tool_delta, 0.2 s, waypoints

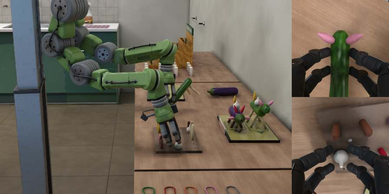R 108 601 1501, 34 94 -3, 8 0 100, 22, tips 18 -19 147, 18 19 146, -18 19 146, -18 -19 146. L 92 574 1926, -3 99 -10, -48 7 87, 27, tips 19 20 146, 18 -22 146, -18 -22 146, -18 21 146. Base. Camera 646, 0 27 96, 100 0 0

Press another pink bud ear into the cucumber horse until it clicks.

R500500500500500500501t500500499i500500500m500500500r500500500 L492505500495496534485t500480492i498533484m498535483r498467484 B500500500
